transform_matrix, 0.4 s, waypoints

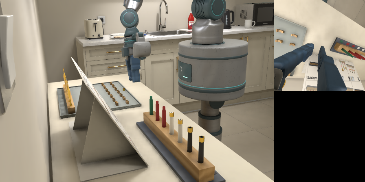R 465 157 147, 1 21 -98, -9 97 21, 19. Base. Camera 785 1216 444, -28 -91 -30, -95 30 -4
matrix: -0.996 -0.094 0.007 0.465 -0.090 0.973 0.214 0.157 -0.027 0.212 -0.977 0.147; gripper: 0.019
base: 0.000 0.000 0.000

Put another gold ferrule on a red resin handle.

matrix: -0.996 -0.089 -0.021 0.463 -0.092 0.974 0.209 0.012 0.002 0.210 -0.978 0.121
